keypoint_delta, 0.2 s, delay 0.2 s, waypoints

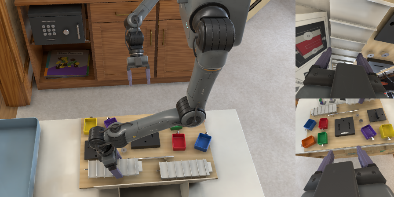R -21 1293 1359, 11 71 -70, -99 0 -16, 74. L -104 1385 954, 33 94 3, -10 0 100, 80. Base. Camera 1449, 1 72 70, 100 -1 0

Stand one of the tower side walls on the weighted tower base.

R502500500498500499497500502 L544467526436513485434513505 B500500500
